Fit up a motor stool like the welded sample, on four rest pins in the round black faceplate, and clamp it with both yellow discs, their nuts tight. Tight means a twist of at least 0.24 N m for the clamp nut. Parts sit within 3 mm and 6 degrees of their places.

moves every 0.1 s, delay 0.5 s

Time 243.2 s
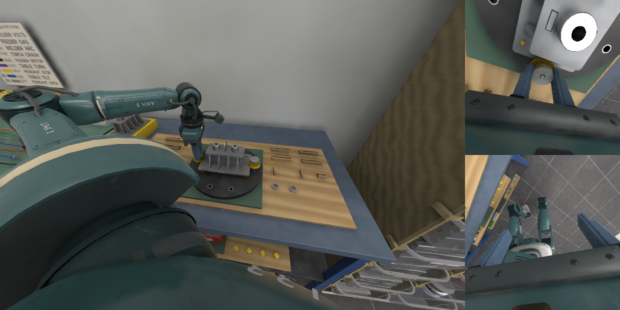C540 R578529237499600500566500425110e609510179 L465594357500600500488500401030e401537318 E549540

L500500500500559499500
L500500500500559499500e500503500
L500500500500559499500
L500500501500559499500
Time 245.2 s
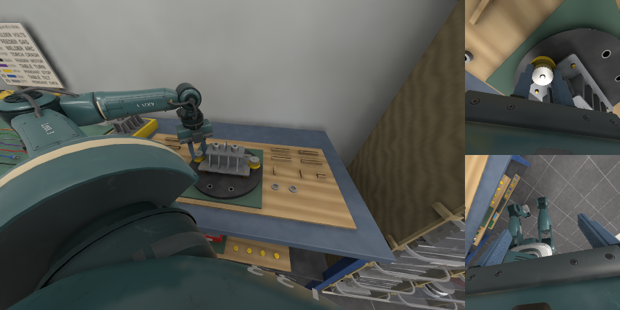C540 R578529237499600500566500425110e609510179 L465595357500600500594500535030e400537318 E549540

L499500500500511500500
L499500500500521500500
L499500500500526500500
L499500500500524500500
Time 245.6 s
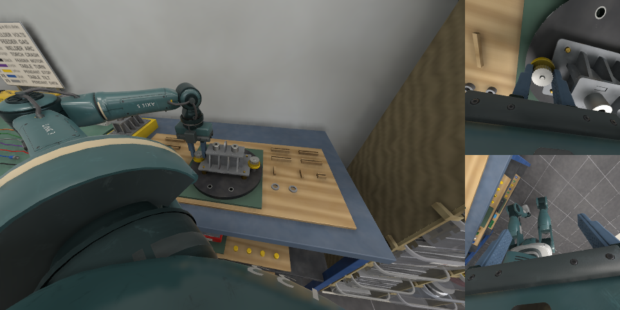C540 R578530237499600500566500425110e609510179 L465595357500600500599500484031e401538318 E549540

L499500500500516500500
hold
hold
hold
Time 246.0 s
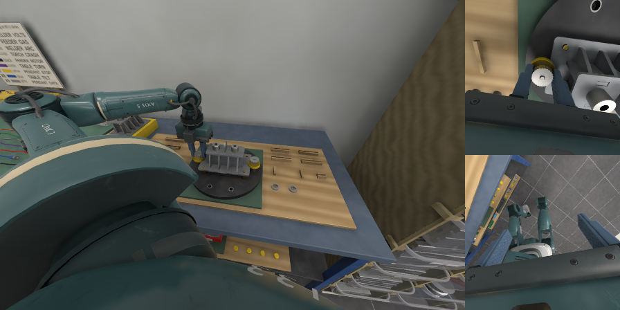C540 R578530237499600500566500425110e609510179 L465595357500600500595500470031e400538318 E549540

L499500500500502500515
L499500500500501500508
L499500500500501500500
hold
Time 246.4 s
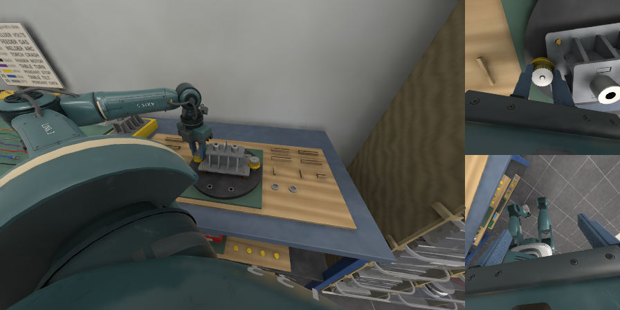C540 R578530237499600500566500425110e609510179 L465595357501600500587500450030e400538318 E549540

hold
hold
L500487500
L501472500
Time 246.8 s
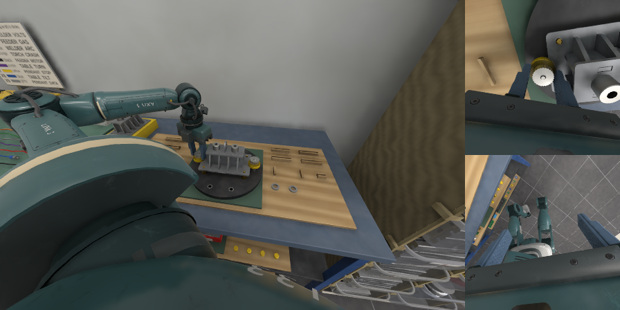C540 R578530237499600500566500425110e609510179 L465595357501600500586500450038e401538318 E549540

L501456500e503504504
L502446499500497500508e507506509
L506444496500487500500e511505514
L509450492499476501513e515503518
L511464490499472501500
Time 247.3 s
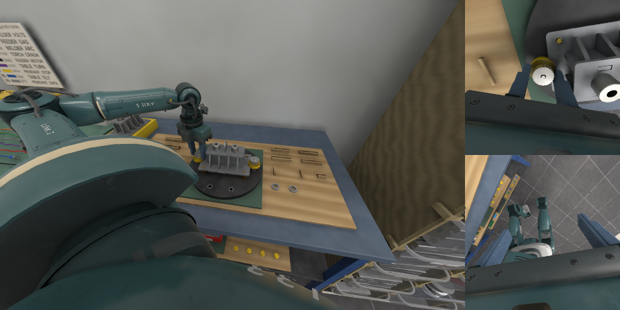C540 R578530237499600500566500425110e609510179 L465593357501600500586500449038e400538318 E549540

L510478491499474501500
Re500500499 L509485491500476500509e508495508
L509486492500477500500e506490504
Re499498499 L509487491499477500500e505486504
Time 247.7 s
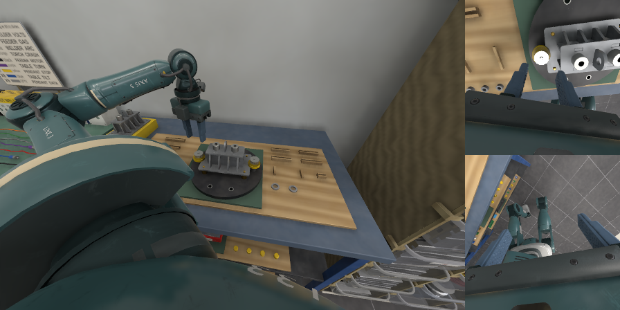C540 R578529237499600500566500425110e609510179 L465575357501600501588500452046e403539321 E549540

Re499500499 L509487492499477500504e505486503
L508488493500479500500e505487502
L507489494500483500500e505491503
L504493496500490500500e502494501
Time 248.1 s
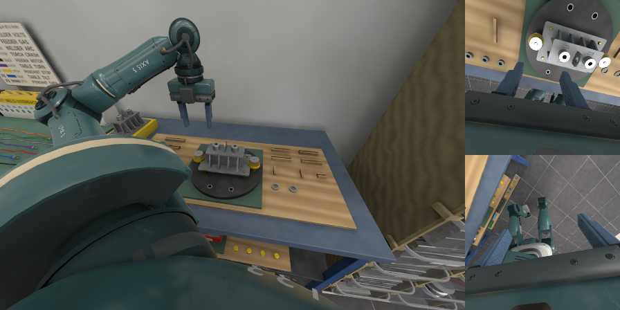C540 R578530237499600499566500425110e609510179 L470561352500600501600500492065e408539327 E549540

L502497499500496500500e500497500
Le500499500
L500500500
hold
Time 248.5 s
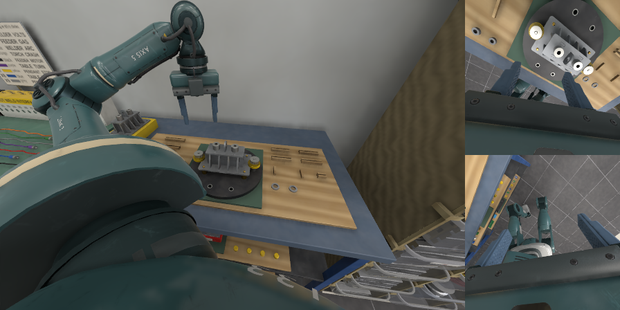C540 R578529237499600499566500425110e609509178 L473555349500600500597500524070e410534328 E549540

hold
hold
hold
hold
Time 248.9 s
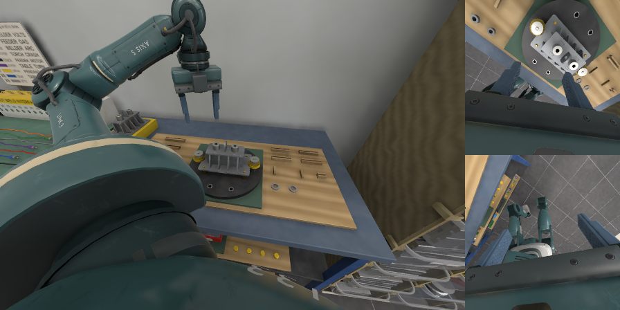C540 R578529237499600500566500425110e609509178 L475553348500600500594500533070e410532329 E549540

hold
hold
hold
hold
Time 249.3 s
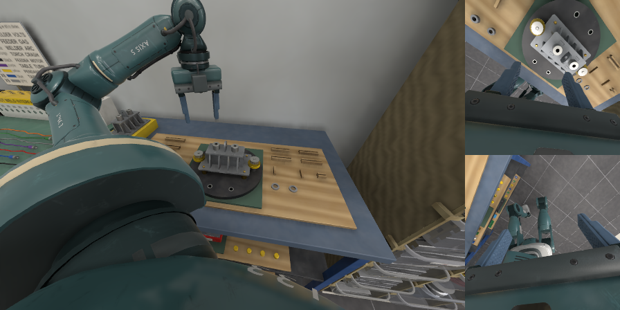C540 R578529237499600500566500425110e609509178 L474553348500600500594500533070e410532328 E549540

hold
hold
hold
hold
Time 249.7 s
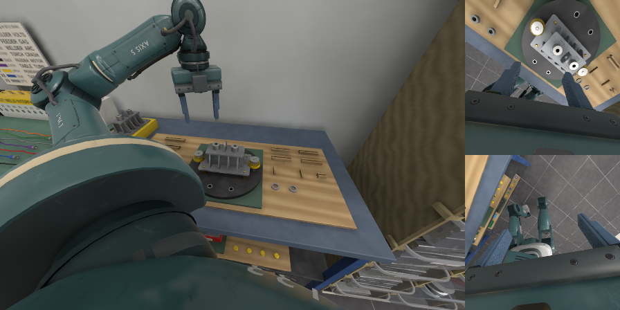C540 R578529237499600500566500425110e609509178 L474553348500600500594500533070e410532328 E549540

hold
hold
hold
hold
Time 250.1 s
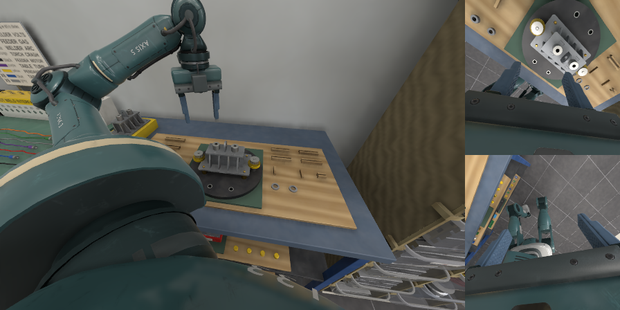C540 R578529237499600500566500425110e609509178 L474553348500600500594500533070e410532328 E549540

done
